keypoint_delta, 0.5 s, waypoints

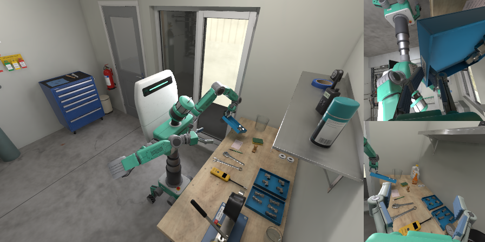R 162 680 796, 94 7 34, 34 -6 -94, 116. L 453 945 1390, -54 54 -65, 78 3 -63, 4. Base. Camera 2036, 0 58 81, 100 0 0

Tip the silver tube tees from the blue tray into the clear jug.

R499500500 L537432514539561544547564539 B500500500
